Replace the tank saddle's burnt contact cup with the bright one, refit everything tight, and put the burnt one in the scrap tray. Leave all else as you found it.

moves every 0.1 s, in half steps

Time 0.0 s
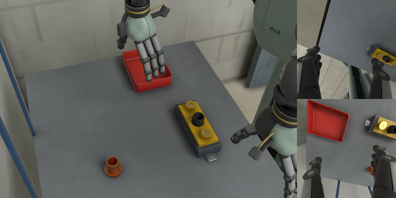C548 R496654422501600501566500425126t500425645i523574647m500574647r477574647e513571494 L564650339500600500434500575126t500576645i523426647m500426647r477426647e639569348

R503498501 L501498502
Ri500503499r500503499
Ri500511495r500511495
Ri500517491r500517491
Ri500520489r500520489
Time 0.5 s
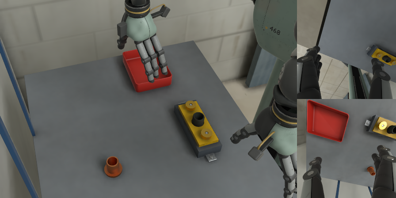C548 R496654422501600501566500425126t500425645i523585641m500574647r477585641e513571494 L564650339500600500434500575126t500576645i523426647m500426647r477426647e639569348

hold
Ri500513490r500513490
Ri500507494r500507494
Ri500504497r500504497
Ri500505496r500505496
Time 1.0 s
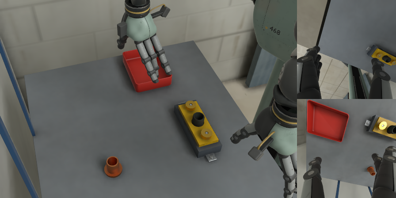C548 R496654422501600501566500425126t500424645i523598633m500574647r477598633e513571494 L564650339500600500434500575126t500576645i523426647m500426647r477426647e639569348

R509502499498494501500t500504500m500496500
R522506494498486501500t500507500m500493500
R538510485499480503500t500510500m500490500
R554514478499478503500t500511500m500490500
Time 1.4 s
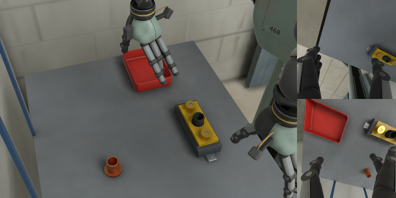C548 R500656420500600500572500431118t500431645i523601631m500567647r477601631e513571494 L564650339501600500434500575126t500576645i523426647m500426647r477426647e639569348

R567518472500476500500t500510500m500489500
R572522469500476500500t500508500m500489500
R574526468500478500500t500506499m500489499e507498461
R575526470499478498500t500506499m500489499
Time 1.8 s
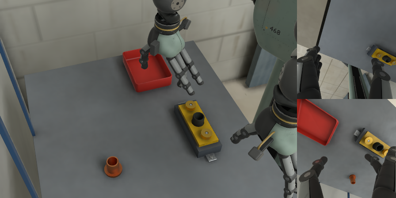C548 R515661413499600500583501445095t500441646i523601631m500554647r477601631e514571487 L564650339501600500434500575126t500576645i523426647m500426647r477426647e639569348

R572526472499478498500t500506500m500489500
R564526474500478500500t500507500m500489500
R554524478500478500500t500508500m500488500
R543520482499478498500t500509500m500488500
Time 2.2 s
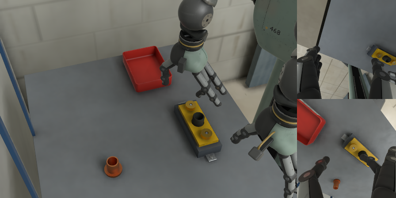C548 R529667406499600500591501460076t500447645i523601631m500541646r477601631e516572478 L564650339500600500434500575126t500576645i523426647m500426647r477426647e639569348

R532516488499478498500t500509500m500488500
R524512493500478500500t500509500m500490500
R514506496500484500500t500509500m500495500e507496489
Rt500509500m500496500
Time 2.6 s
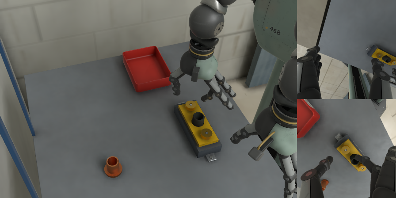C548 R534670404500600500597500474055t500457645i523601631m500529647r477601631e517572474 L564650339500600500434500575126t500576645i523426647m500426647r477426647e639569348

Rt500510500
R499500503t500511500
Rt500501500m500498500
Rt500511498i500499500m500482495r500499500
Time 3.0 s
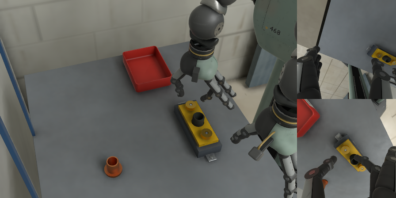C548 R534670404500600500597500474043t500466645i523601631m500527646r477601631e517572474 L564650339500600500434500575126t500576645i523426647m500426647r477426647e639569348

Rt500502499i500501498m500500501r500501498
R502496503t500503499m500501500
Rt500502500m500509502
Ri500504496r500504496
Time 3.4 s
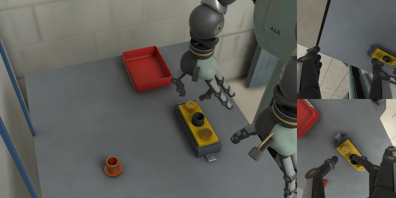C548 R535669404500600500597500474037t500469644i523598633m500524646r477598633e517572474 L564650339500600500434500575126t500576645i523426647m500426647r477426647e639569348

hold
hold
R500514507
R499528510i500506494r500506494
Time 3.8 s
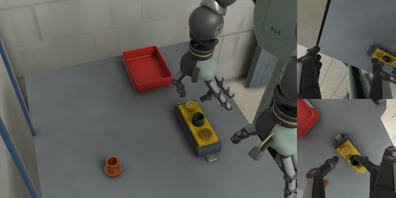C548 R534672405500600500597500474038t500471644i523598633m500527646r477598633e516572474 L564650339500600500434500575126t500576645i523426647m500426647r477426647e639569348

R499538510500502500500
R500542507i500504496r500504496
R500536504i500504496r500504496
R501522502t500501500m500498500
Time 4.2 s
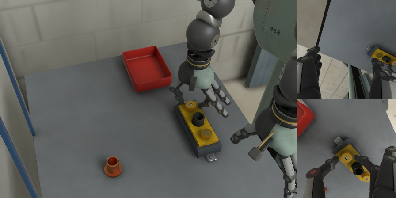C548 R534680406500600500596500473038t500471644i523598633m500527646r477598633e513576472 L564650339500600500434500575126t500576645i523426647m500426647r477426647e639569348

R503510501498502501500t500504500i500504496m500495500r500504496
R501502502498504501500t500508500m500492500
R501500502500504500500t500509500m500495500
Rt500504500m500495500
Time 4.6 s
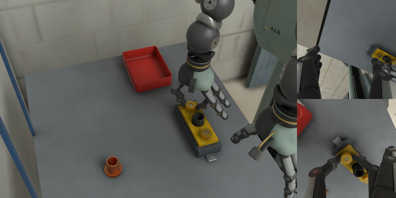C548 R534681406500600500596500471027t500477645i523598633m500521647r477598633e513577472 L564650339500600500434500575126t500576645i523426647m500426647r477426647e639569348

Rt500499500m500498499
Rt500513495i500503498m500476490r500503498
R502498503500494500500t500528486i500499500m500458475r500499500
R501498502500468500500t500533483i500496503m500454470r500496503e506492499
R499498503500442500500t500528486i500494505m500460476r500494505
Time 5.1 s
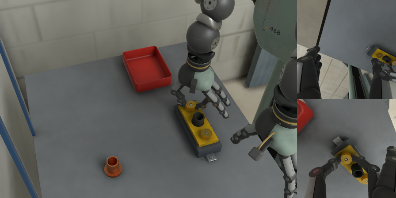C548 R534681406500600500598500482021t500479644i523597634m500518645r477597634e513577471 L564650339500600500434500575126t500576645i523426647m500426647r477426647e639569348

R501496502498428501500t500528486i500493505m500459475r500493505
R501496502501426502500t500522491i500496503m500467483r500496503e512486497
R501496502501426502500t500508498i500501499m500488496r500501499
R501496502500430500500t500499500i500505496m500499500r500505496
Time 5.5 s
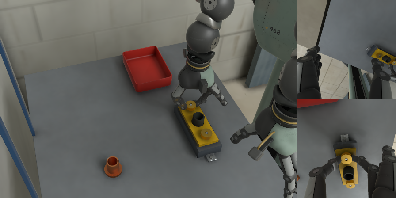C548 R534681406500600500596500529022t500479644i523591638m500518646r477591638e516574471 L564650339500600500434500575126t500576645i523426647m500426647r477426647e639569348

R502498503500458500500m500501500
R505498504
R507498512t500500499m500500499
R513500518t500498500m500502500
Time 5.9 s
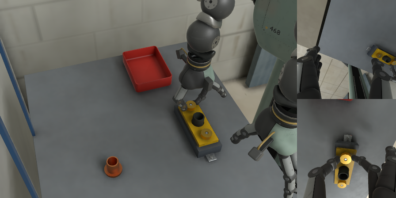C548 R535681406500600500585500552027t500475644i523596634m500520646r477596634e516573472 L564650339500600500434500575126t500576645i523426647m500426647r477426647e639569348

R526500505500500500500t500499499m500503500e509494492
R543500491
R554500494t500506498
R553500508t500510498
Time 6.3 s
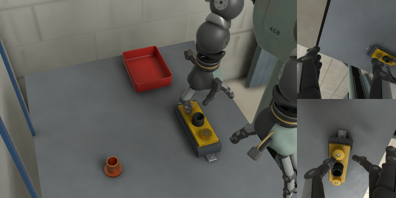C548 R540681405500600500585500552039t500465645i523596634m500522646r477596634e518572469 L564650339501600500434500575126t500576645i523426647m500426647r477426647e639569348

R534500531t500513497 L504498502
R509500543t500511498
R479498540t500504499i500502499m500502500r500502499
R460498530t500499501i500504497m500503500r500504497
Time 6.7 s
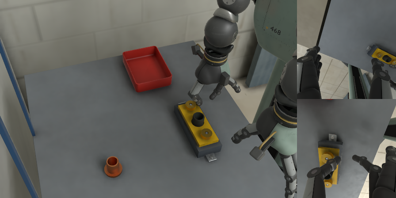C548 R544681412500600500585500553028t500477643i523597634m500523646r477597634e517572473 L564650339500600500434500575126t500576645i523426647m500426647r477426647e639569348

R454500513t500496502i500504497r500504497
R456500496t500493503i500502498r500502498e495502507
R471500475t500491503i500503498r500503498
R494498462t500490503
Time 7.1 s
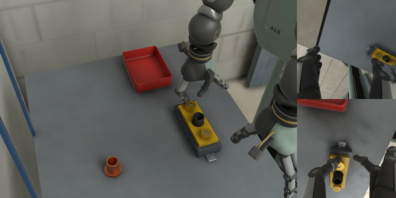C548 R535681412500600500585500552031t500477644i523600632m500525646r477600632e515572476 L564650339500600500434500575126t500576645i523426647m500426647r477426647e639569348

R522498459t500492502
R544498465t500496501i500501499r500501499
R555498484
R553498508t500505499
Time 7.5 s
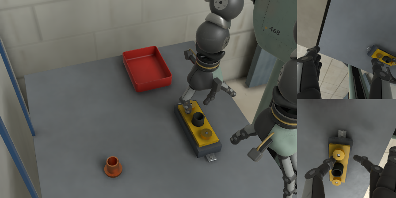C548 R541680405500600500585500552044t500464646i523602630m500525646r477602630e518572469 L564650339501600500434500575126t500576645i523426647m500426647r477426647e639569348

R533500529t500508499
R508500542t500510499
R481500543t500509498
R458500539t500506499e485500539
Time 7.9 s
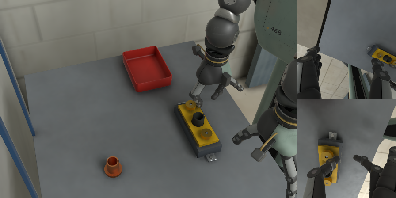C548 R545680411500600500585500553032t500475644i523602630m500525646r477602630e517572473 L565650339500600500434500575126t500576645i523426647m500426647r477426647e639569348

R448500519
R453500495t500497501
R470500473t500495501
R494500462t500493501
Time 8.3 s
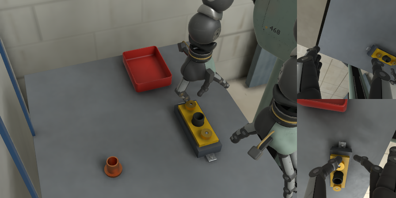C548 R535680412500600500585500552028t500479643i523602630m500525646r477602630e515573477 L564650339501600500434500575126t500576645i523426647m500426647r477426647e639569348

R522498459t500492502
R548498463t500494501
R560498484
R557498506t500506499
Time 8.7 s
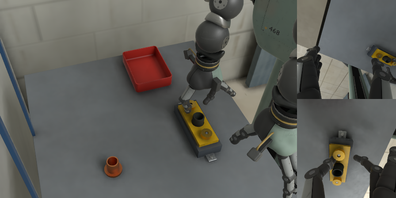C548 R539680405500600500586500552043t500465646i523602630m500525646r477602630e518573469 L564650339501600500434500575126t500576645i523426647m500426647r477426647e639569348

R536498530t500509499e505494504
R509500543t500510498e495494524
R480500542t500509498
R459500533t500506499
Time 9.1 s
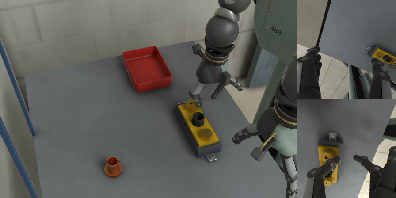C548 R545680412500600500585500553032t500476644i523602630m500525646r477602630e517572473 L565650339500600500434500575126t500576645i523426647m500426647r477426647e639569348

R449500516t500501500
R451500496t500497501
R471500475t500494502
R493500465t500492502
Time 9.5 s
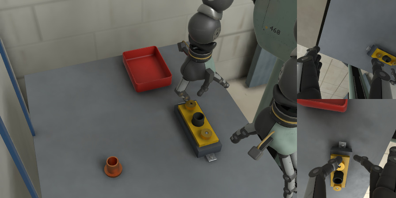C548 R535680412500600500585500552028t500480643i523602630m500525646r477602630e515573477 L564650339501600500434500575126t500576645i523426647m500426647r477426647e639569348

R503498473t500492502
R509498483t500494502
Rt500497501
hold
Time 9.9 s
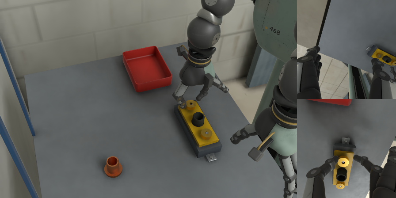C548 R535680409500600500585500552038t500470645i523602630m500525646r477602630e515573474 L564650339500600500434500575126t500576645i523426647m500426647r477426647e639569348

Rt500501500
R511498496
R529498483t500503499
R546498480t500504499e518496467
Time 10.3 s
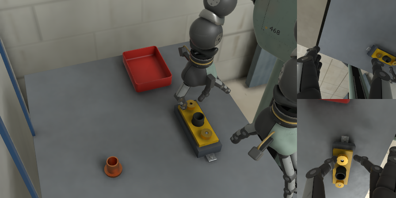C548 R537680407500600500586500552041t500467646i523602630m500525646r477602630e516573472 L564650339501600500434500575126t500576645i523426647m500426647r477426647e639569348

R554500494t500508498e517494474
R549500516t500511498
R527498535t500512498
R500498544t500510498
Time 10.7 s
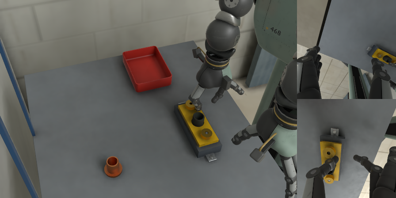C548 R546680408500600500585500553035t500473645i523602630m500525646r477602630e518572470 L565650338500600500434500575126t500576645i523426647m500426647r477426647e639569348

R473500541t500506499
R458500527t500501500m500500501
R453498507t500497501
R461498488t500494502
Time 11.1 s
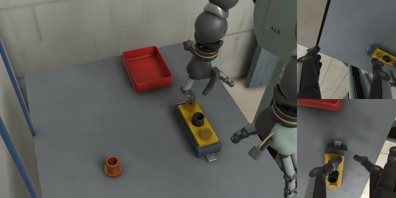C548 R538680414500600500585500552028t500480643i523602630m500526647r477602630e515573478 L564650339500600500434500575126t500576645i523426647m500426647r477426647e639569348

R480500470t500492502
R502500460t500491502e514498464
R530498457t500491502
R553498467t500495501
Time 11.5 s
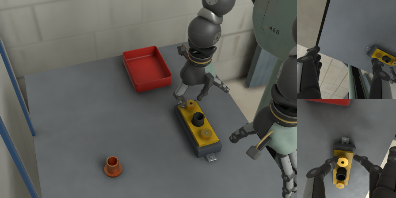C548 R536680408500600500586500551040t500468646i523602630m500525647r477602630e516573472 L563650339501600500434501575126t500576645i523426647m500426647r477426647e639569348

R559498491t500502500
R550498515t500506499
R527498535t500509499
R500500544t500510498
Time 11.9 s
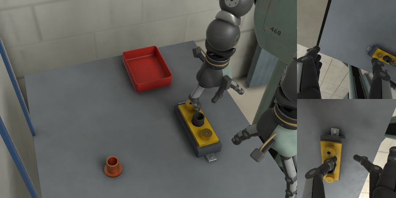C548 R546679407500600500585500553041t500467646i523602630m500525647r477602630e518572470 L565650338500600500434500575126t500576645i523426647m500426647r477426647e639569348

R472500544t500508498
R455500531t500503499e486502536
R451500508e490502519
R460500486t500496501e496504500
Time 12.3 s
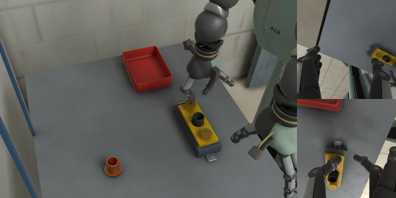C548 R540679414500600500585500553030t500478643i523602630m500525647r477602630e515572478 L564650339500600500434500575126t500576645i523426647m500426647r477426647e639569348

R480500470t500495501
R497500463t500495501
R500500465
R499500478t500499501i500501499m500497500r500501499
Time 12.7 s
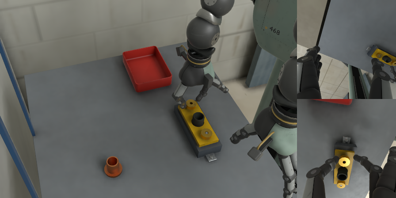C548 R534680407500600500585500552036t500472644i523602630m500525647r477602630e516573473 L564650339501600500434500575126t500576645i523426647m500426647r477426647e639569348

R499500491498498501500m500494500
R499500498
R501500502500498500500t500504499m500495498
Rt500517495i500496503m500479491r500496503
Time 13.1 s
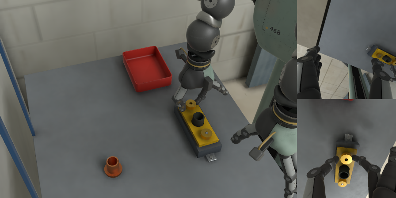C548 R534680406500600500585500553031t500472645i523602629m500520647r477602629e516574472 L564650339500600500434500575126t500576645i523426647m500426647r477426647e639569348

R501498502t500529488i500494505m500462479r500494505
Rt500534483i500494505m500455469r500494505
R499498503500484500500t500527487i500494505m500461476r500494505
R501498502500442500500t500523490i500494505m500465481r500494505
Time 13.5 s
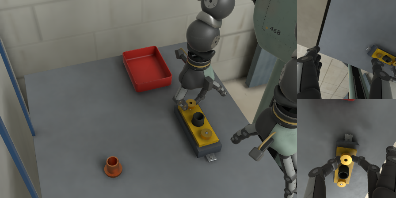C548 R534680406500600500584500555021t500479643i523597634m500517645r477597634e516574472 L564650339500600500434500575126t500576645i523426647m500426647r477426647e639569348

R501498502501406502500t500521491i500493505m500466482r500493505e517484497
R501498502501392502500t500521492i500493504m500467483r500493504
R501498502500406500500t500520492i500493504r500493504
R501496502500450500500i500493504r500493504
